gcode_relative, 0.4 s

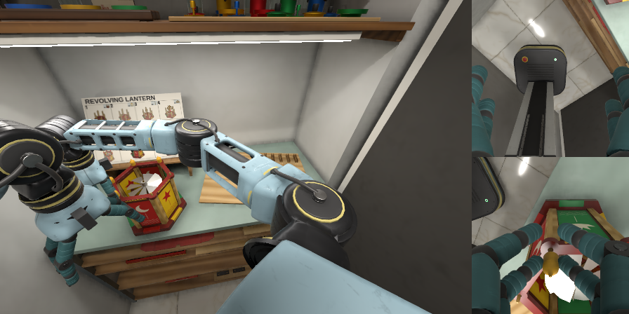R 599 -157 1035, -1 0 -100, 95 -32 -1, 13, tips 19 -15 131, 19 14 131, -19 15 131, -19 -15 131. L 403 -80 1115, 0 0 -100, 0 -100 0, 112, tips 19 66 131, 19 -66 131, -19 -66 131, -19 66 131. Base. Head -60 39. Camera 98 -75 1456, 39 -67 -63, -86 -50 0

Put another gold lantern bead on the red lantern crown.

T1 G91 G1 X-0.7 Y-1.0 Z-7.0 A-0.6 B0.2 C0.0 S13.0
